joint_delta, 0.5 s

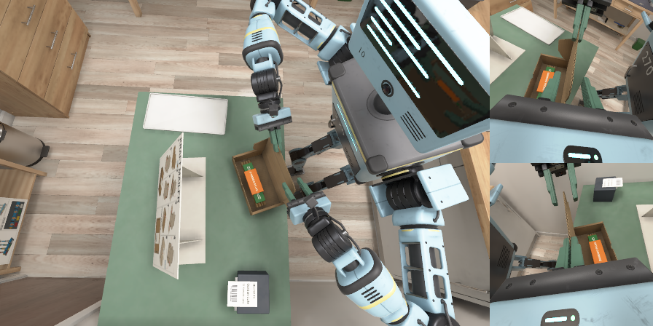R joints 135 45 -101 126 -53 31 -31, 383 0 1091, -5 84 -55, 100 7 2, 2. L joints 129 72 -93 133 -50 44 -36, 373 129 1093, 6 -84 -55, -100 -7 0, 40. Torso joints 416. Base. Camera 586 209 1770, -12 -26 -96, -97 25 5

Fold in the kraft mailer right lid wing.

R500500500501499499500498 L417667523495694544237500 B500500500
